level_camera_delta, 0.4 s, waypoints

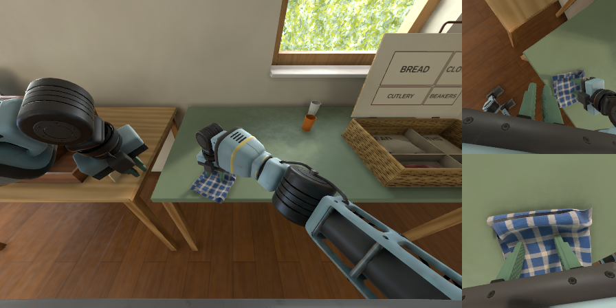R -65 516 391, 0 100 0, 93 0 -38, 50. L -242 312 258, 0 96 29, 73 -20 66, 12. Base. Head 0 45. Camera 530, 0 70 71, 100 0 0

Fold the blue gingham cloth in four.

R511501504500527500500 L500500501 B500500500 E501500
